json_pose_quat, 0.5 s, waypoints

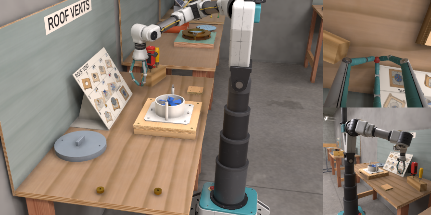R 538 -227 64, 1 -1 -100, 31 95 0, 12, tips 0 -14 198, 11 6 198, -9 5 198. Base. Camera -19 1623 850, 21 -88 -43, -97 -23 0
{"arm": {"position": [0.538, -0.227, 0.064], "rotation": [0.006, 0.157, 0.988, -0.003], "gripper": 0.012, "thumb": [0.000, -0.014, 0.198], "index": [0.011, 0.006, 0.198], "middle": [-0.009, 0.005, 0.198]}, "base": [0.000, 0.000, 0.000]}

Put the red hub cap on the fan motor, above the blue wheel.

{"arm": {"position": [0.430, -0.119, 0.114], "rotation": [0.000, 0.076, 0.997, -0.004], "gripper": 0.000, "thumb": [0.000, -0.002, 0.194], "index": [-0.003, -0.005, 0.192], "middle": [0.006, -0.004, 0.192]}}
